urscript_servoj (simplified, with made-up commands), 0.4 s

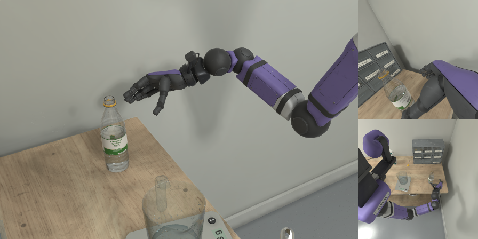R joints 53 18 99 -70 -35 97, 519 -237 159, 62 60 -51, 71 -71 2, 93, tips 15 -10 122, 21 103 119, 4 105 123, -12 105 119, -28 102 98. Torso joints 382. Base. Camera 480 723 739, -5 -83 -56, -100 8 -2
servoj([0.9234, 0.3074, 1.7256, -1.2184, -0.6153, 1.6872])
rq_move(0)
set_thumb([0.015, -0.010, 0.122])
set_index([0.021, 0.103, 0.119])
set_middle([0.004, 0.105, 0.123])
set_ring([-0.012, 0.105, 0.119])
set_little([-0.028, 0.102, 0.098])
set_torso([0.382])
set_base([0.000, 0.000, 0.0000])

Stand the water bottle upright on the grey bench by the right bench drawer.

servoj([0.9280, 0.3097, 1.7260, -1.2284, -0.6131, 1.6932])
set_index([0.021, 0.104, 0.118])
